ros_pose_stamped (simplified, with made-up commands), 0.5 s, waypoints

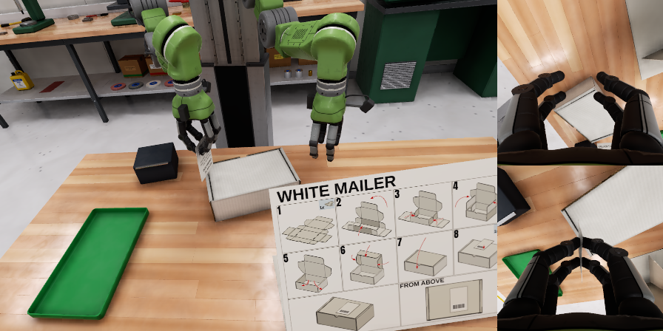R 474 97 195, -1 -1 -100, 4 100 -1, 0, tips 18 -4 145, 18 6 145, -18 5 146, -18 -5 146. L 413 396 172, 0 0 -100, 99 -17 0, 47, tips 19 32 147, 18 -31 147, -18 -31 146, -18 31 147. Base. Camera 1003 396 601, -73 -25 -63, -25 96 -10
right_pose: {position: {x: 0.4739, y: 0.0968, z: 0.1955}, orientation: {x: -0.019, y: -1.000, z: 0.006, w: 0.003}}
right_gripper: {position: 0.0000}
right_thumb: {thumb_x: 0.0183, thumb_y: -0.0041, thumb_z: 0.1452}
right_index: {index_x: 0.0184, index_y: 0.0057, index_z: 0.1453}
right_middle: {middle_x: -0.0184, middle_y: 0.0049, middle_z: 0.1459}
right_ring: {ring_x: -0.0184, ring_y: -0.0050, ring_z: 0.1464}
left_pose: {position: {x: 0.4131, y: 0.3965, z: 0.1716}, orientation: {x: -0.764, y: -0.646, z: -0.001, w: 0.000}}
left_gripper: {position: 0.0474}
left_thumb: {thumb_x: 0.0187, thumb_y: 0.0320, thumb_z: 0.1466}
left_index: {index_x: 0.0184, index_y: -0.0315, index_z: 0.1465}
left_middle: {middle_x: -0.0184, middle_y: -0.0313, middle_z: 0.1465}
left_ring: {ring_x: -0.0184, ring_y: 0.0314, ring_z: 0.1469}
base: {forward: 0.0000, left: 0.0000, turn_left: 0.000}

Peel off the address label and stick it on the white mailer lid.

right_pose: {position: {x: 0.4808, y: 0.1609, z: 0.1943}, orientation: {x: -0.289, y: -0.957, z: 0.001, w: 0.000}}
right_thumb: {thumb_x: 0.0183, thumb_y: 0.0202, thumb_z: 0.1297}
right_index: {index_x: 0.0184, index_y: -0.0279, index_z: 0.1218}
right_middle: {middle_x: -0.0184, middle_y: -0.0305, middle_z: 0.1203}
right_ring: {ring_x: -0.0184, ring_y: 0.0326, ring_z: 0.1183}
left_pose: {position: {x: 0.4131, y: 0.3963, z: 0.1716}, orientation: {x: -0.764, y: -0.646, z: -0.001, w: 0.000}}
left_gripper: {position: 0.0472}
left_index: {index_x: 0.0184, index_y: -0.0314, index_z: 0.1466}
left_middle: {middle_x: -0.0184, middle_y: -0.0316, middle_z: 0.1465}
left_ring: {ring_x: -0.0184, ring_y: 0.0317, ring_z: 0.1469}
